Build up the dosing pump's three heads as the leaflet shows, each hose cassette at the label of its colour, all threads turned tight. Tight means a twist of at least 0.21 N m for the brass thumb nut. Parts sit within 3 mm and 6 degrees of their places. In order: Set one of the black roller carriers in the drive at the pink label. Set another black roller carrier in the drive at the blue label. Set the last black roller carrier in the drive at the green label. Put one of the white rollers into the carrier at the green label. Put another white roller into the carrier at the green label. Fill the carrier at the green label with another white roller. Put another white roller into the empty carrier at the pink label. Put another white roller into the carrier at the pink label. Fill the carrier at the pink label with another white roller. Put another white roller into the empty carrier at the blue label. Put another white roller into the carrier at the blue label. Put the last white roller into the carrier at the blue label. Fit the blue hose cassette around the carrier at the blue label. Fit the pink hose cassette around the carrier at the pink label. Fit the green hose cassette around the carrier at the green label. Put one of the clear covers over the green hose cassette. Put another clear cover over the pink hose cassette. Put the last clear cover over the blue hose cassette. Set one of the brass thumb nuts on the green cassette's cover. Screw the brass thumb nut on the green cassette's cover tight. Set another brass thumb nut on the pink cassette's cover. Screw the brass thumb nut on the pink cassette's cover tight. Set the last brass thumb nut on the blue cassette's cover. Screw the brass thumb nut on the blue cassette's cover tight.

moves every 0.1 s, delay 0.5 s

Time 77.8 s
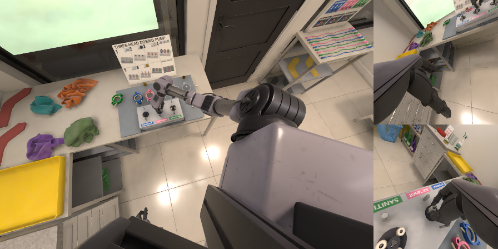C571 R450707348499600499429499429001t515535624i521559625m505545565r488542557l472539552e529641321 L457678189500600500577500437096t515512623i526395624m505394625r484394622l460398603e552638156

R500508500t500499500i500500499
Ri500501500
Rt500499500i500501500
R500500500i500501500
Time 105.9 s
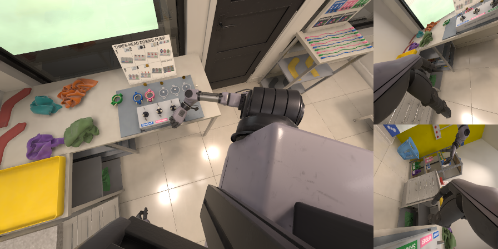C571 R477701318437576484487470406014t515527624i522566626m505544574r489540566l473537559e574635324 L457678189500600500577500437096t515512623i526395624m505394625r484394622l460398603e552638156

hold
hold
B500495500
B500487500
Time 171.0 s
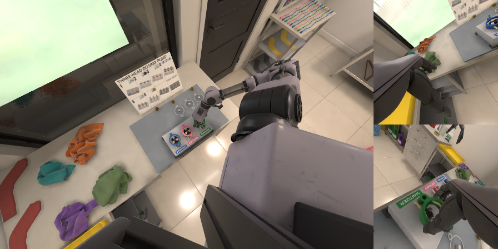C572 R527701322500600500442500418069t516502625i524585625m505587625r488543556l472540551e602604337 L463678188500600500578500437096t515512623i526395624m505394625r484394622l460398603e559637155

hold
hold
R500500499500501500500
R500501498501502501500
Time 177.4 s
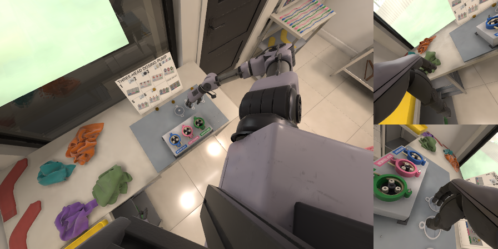C572 R516701357500600500406500467039t515517625i523571626m505571626r489540566l473538559e594598347 L463678188500600500578500437096t515512623i526395624m505394625r484394622l460398603e559637155

R522515517501533500500t501515496i499493498m500493497r500500497l500500498
R522515512501532500500t499500500i500501500m500501500r500499500l500499500
R519515508501525499500t499495501r500500501l500500501
R514516504501517499500
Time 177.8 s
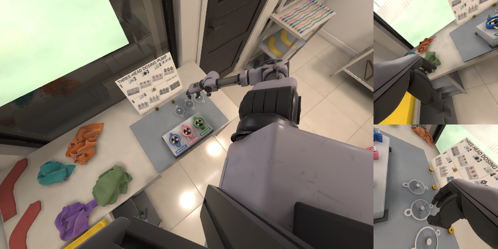C572 R516707374500600499401500514028t515524624i522566625m505567625r489540566l473537559e596609339 L463678188500600500578500437096t515512623i526395624m505394625r484394622l460398603e559637155

R509520504501509500500t500497501
R506522502
R503515501
R501506500
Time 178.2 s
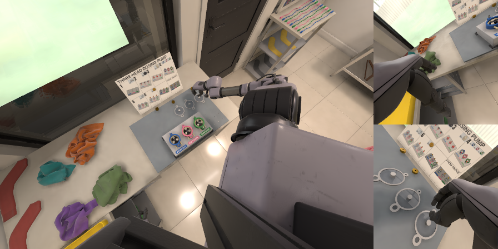C572 R525713382500600499418500557015t516533622i522563624m505563624r489540565l473537558e599617329 L463678188500600500578500437096t515512623i526395624m505394625r484394622l460398603e559637155

hold
hold
hold
hold
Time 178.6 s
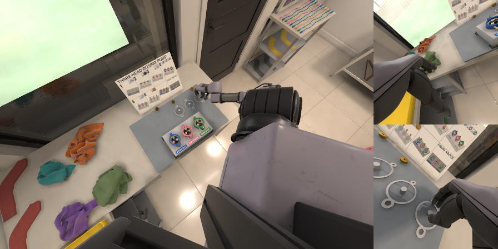C572 R529721384500600500428500570026t515526624i522567625m505567625r489540566l473538560e596625323 L463678188500600500578500437096t515512623i526395624m505394625r484394622l460398603e559637155

R500504500
R500509499t500503500i500499500m500499500
R500510499t500506500i500496500m500496500
R500507499t500506500m500495500
R500503500t500505500i500496500m500495500
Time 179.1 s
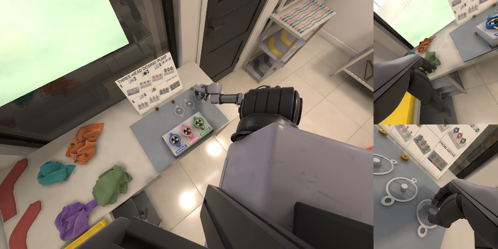C572 R530722384500600500428500569026t515526625i522567625m505567625r489540566l473538560e595626322 L463678188500600500578500437096t515512623i526395624m505394625r484394622l460398603e559637155

R500501500t500505500i500496500m500495500
Rt500505500i500496500m500495500
Rt500506499i500496500m500495500
Rt500502499i500495500m500500499
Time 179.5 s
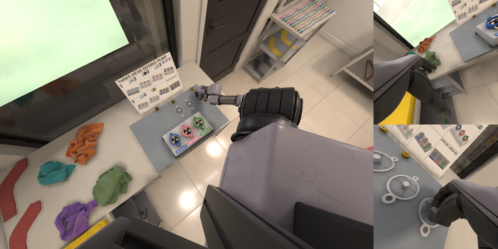C572 R530725383500600500428500569020t515530625i522565625m505565625r489540566l473538560e594628321 L463678188500600500578500437096t515512623i526395624m505394625r484394622l460398603e559637155

Rt501506498i500498499m500498499
Rt502515495i500495498m500494497r500500498l500500498
Rt503523492i499491497m500490496r500500497
Rt503524491i499490496m500489495r500500497l500500497
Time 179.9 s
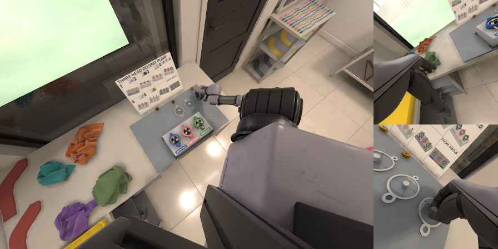C572 R530725383500600500428500569011t515534625i522560625m505559626r489540566l473538560e593629321 L463678188500600500578500437096t515512623i526395624m505394625r484394622l460398603e559637155

Ri499489496r500500497
Rt502522491r500500497l500500498
Ri499490496r500500497l500500498
R500498500r500501497l500500498
R500486497
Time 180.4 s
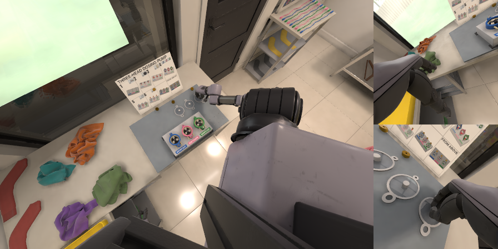C572 R530726383500600500428500569008t515536624i521559625m505558625r489540564l473538558e593629321 L463678188500600500578500437096t515512623i526395624m505394625r484394622l460398603e559637155

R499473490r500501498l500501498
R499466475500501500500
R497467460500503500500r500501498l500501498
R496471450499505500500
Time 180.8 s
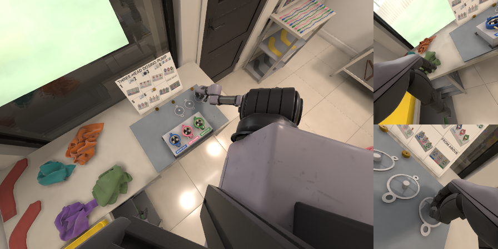C572 R530726383500600500428500569007t515536624i521559625m505558625r489540560l473538556e593629321 L463678188500600500578500437096t515512623i526395624m505394625r484394622l460398603e559637155

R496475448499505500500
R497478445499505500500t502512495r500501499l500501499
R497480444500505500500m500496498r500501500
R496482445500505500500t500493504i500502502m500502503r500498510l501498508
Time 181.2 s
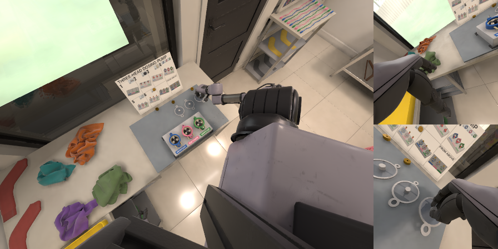C572 R529716379500600500428500570007t515537624i521559625m505558625r488541557l473539553e601621323 L463678188500600500577500437096t515512623i526395624m505394625r484394622l460398603e558637155

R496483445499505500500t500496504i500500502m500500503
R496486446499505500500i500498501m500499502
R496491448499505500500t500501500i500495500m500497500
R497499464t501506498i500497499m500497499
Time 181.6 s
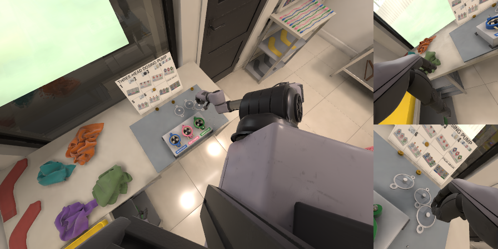C572 R528705357500600500433500575000t515546621i521555623m505552622r488542556l472539552e611615317 L463678188500600500578500437096t515512623i526395624m505394625r484394622l460398603e559637155

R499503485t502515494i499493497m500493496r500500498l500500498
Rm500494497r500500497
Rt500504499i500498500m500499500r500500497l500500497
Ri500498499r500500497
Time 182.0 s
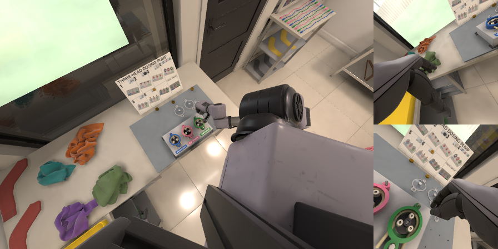C572 R526698334500600500440500580000t515542625i521555626m505553625r489540565l473537559e615622292 L463678188500600499578500437096t515512623i526395624m505394625r484394622l460398603e559637155

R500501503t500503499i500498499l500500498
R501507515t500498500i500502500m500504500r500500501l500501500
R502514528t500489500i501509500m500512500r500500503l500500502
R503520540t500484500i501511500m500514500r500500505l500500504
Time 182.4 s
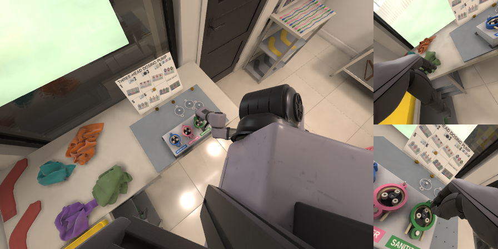C572 R526698325500600500441500581000t515545624i521554625m505550624r489541564l473537558e612626276 L463678188500600500578500437096t515512623i526395624m505394625r484394622l460398603e559637155

R503523546t500486500i501510500m500512500
R504524551m500506500
R504524551
R504526549501500500500i500501500
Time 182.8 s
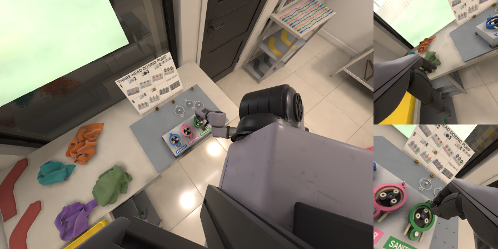C572 R526699327500600499441501581000t515543624i521555625m505552625r489541561l473538556e613626280 L463678187500600500578500437096t515512623i526395624m505394625r484394622l460398603e559637155

R503526544
R502524532
R501520519
R501512506
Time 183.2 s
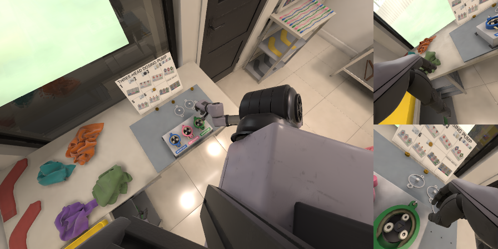C572 R527708345500600499441501581024t515528624i522566625m505567625r489540566l473538560e611624301 L463678188500600500578500437096t515512623i526395624m505394625r484394622l460398603e559637155

hold
R500500500
hold
hold
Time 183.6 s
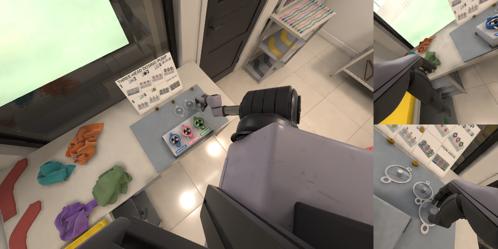C572 R529719364500600500441500581026t515527624i522567625m505567625r489541566l473538560e603627311 L463678188500600500578500437096t515512623i526395624m505394625r484394622l460398603e559637155

hold
R500505500
R499509500t500502500i500498500m500498500
R499509500t500505500i500495500m500495500
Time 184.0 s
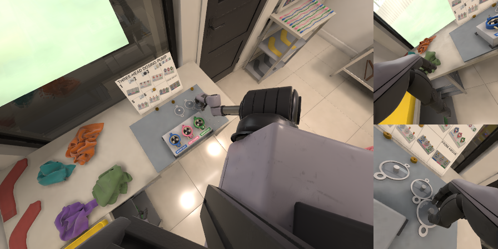C572 R529722366500600500441500581026t515527624i522567625m505567625r489541566l473538560e601629310 L463678188500600500578500437096t515512623i526395624m505394625r484394622l460398603e559637155

R500507500m500495500
Rt500504500i499495500m500495500
Rt500504500i500495500m500495500
Rt500504500i499495500m500495500
Rt500504500i499494500m500495500
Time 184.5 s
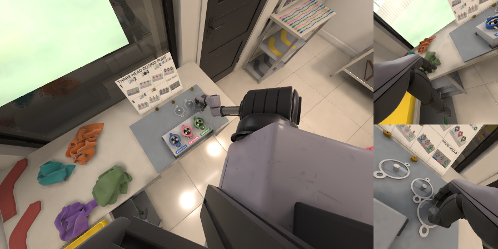C572 R529724366500600500441500581025t515527624i522567625m505567625r489541566l473538560e600630309 L463678188500600500578500437096t515512623i526395624m505394625r484394622l460398603e559637155

Rt500499500i499494500m500500499
Rt501509497i500496498m500496498r500500499l500500499
Rt502518494i499493496m500493496r500500497l500500497
Rt502522492i499492496m500491496
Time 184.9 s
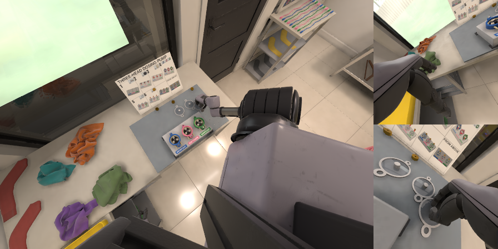C572 R528725366500600500441500581013t515532624i522561626m505560625r489541566l473538560e599631308 L463678188500600500578500437096t515512623i526395624m505394625r484394622l460398603e559637155

Rt502516494i499493497m500493497r500500497l500500497
Rt502515495r500500497
Rr500500497l500500498
Rt502516495i499492497r500500497l500500498
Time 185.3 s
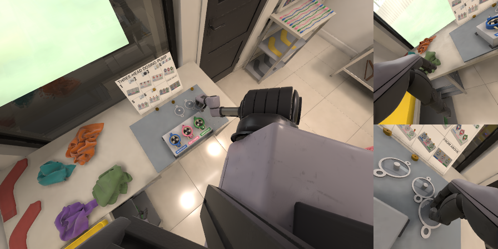C572 R528725366500600500441500581010t515532625i521556626m505558625r489541566l473538560e599631308 L463678188500600500578500437096t515512623i526395624m505394625r484394622l460398603e559637155

Rm500492497r500501497l500501498
Rt502517494l500501498
Ri499491497r500501497l500501498
R499500500t502518494l500501498
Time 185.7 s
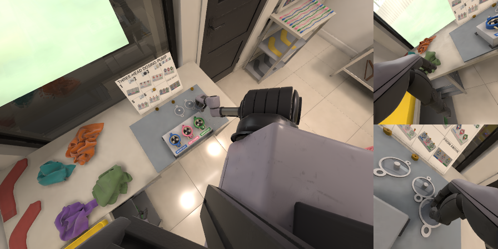C572 R529726366500600500441500581008t515535624i521557625m505558625r489541562l473538556e599631308 L463678188500600500578500437096t515512623i526395624m505394625r484394622l460398603e559637155

Rt502518493m500491496r500501498
Rl500501499
Rt502519493i499490496
hold
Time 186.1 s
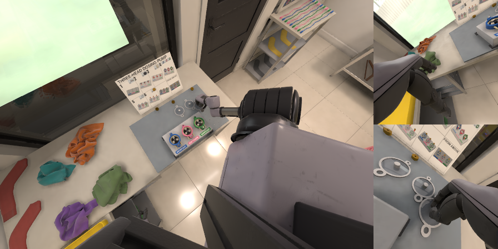C572 R529726366500600500441500581007t515535624i521557625m505558625r488541558l473538553e599631308 L463678188500600500578500437096t515512623i526395624m505394625r484394622l460398603e559637155

R500492499t502520492
R500479497m500490495
R500466490
R499460477t502521492i499489496
R497461464
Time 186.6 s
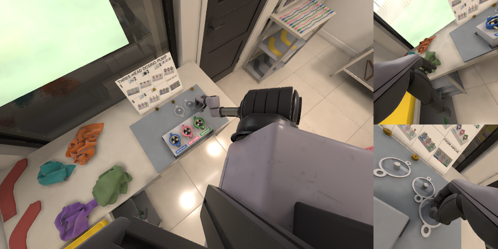C572 R528726366500600500441500581007t515535624i521557625m505558625r488543556l472540551e599632308 L463678188500600500578500437096t515512623i526395624m505394625r484394622l460398603e559637155

R496466455499501500500
R497473452499502500500
R497477449500502500500
R496481449500502500500
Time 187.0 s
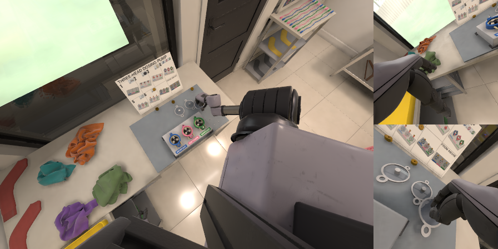C572 R528718364500600500441500581007t515535624i521557625m505558625r488543556l472540551e604626311 L463678188500600500578500437096t515512623i526395624m505394625r484394622l460398603e559637155

R495486447
R496495457499501500500
R498506473
R499510488
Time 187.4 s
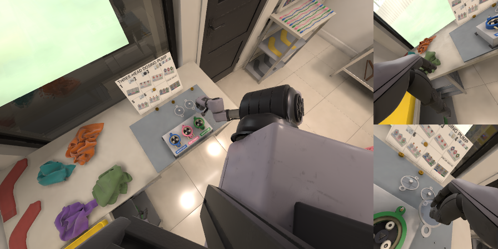C572 R527703347500600500443500582007t515535624i521557625m505558625r488543556l472540551e612620305 L463678188500600500578500437096t515512623i526395624m505394625r484394622l460398603e559637155

hold
R500502499
hold
hold
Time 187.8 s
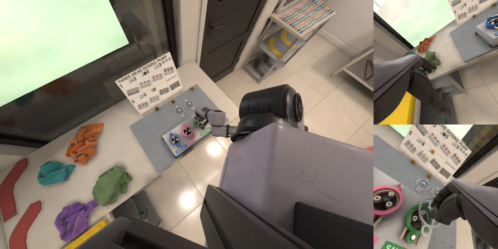C572 R525697326500600500445500583007t515535624i521557625m505558625r488543556l472540551e612626276 L463678187500600499578500437096t515512623i526395624m505394625r484394622l460398603e559637155

hold
R500500499501499500500
R500501499502499500500
R500502499502499500500
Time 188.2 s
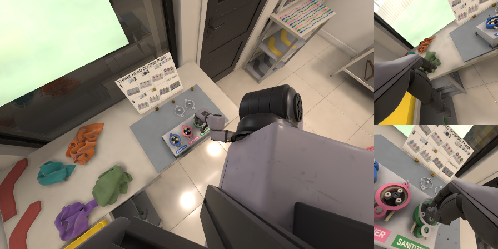C572 R525700323500600500444500583007t515535624i521557625m505558625r488543556l472540551e610628270 L463678188500600500578500437096t515512623i526395624m505394625r484394622l460398603e559637155

R500503500
R500505500
R500505500
R500503500
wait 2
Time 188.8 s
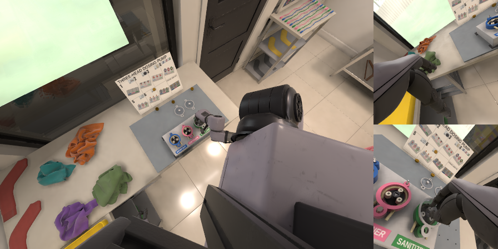C572 R525700322500600502444499583007t515535624i521557625m505558625r488543556l472540551e610628269 L463678188500600500578500437096t515512623i526395624m505394625r484394622l460398603e559637155

hold
R500503500
R500506500
R500507500500500501500
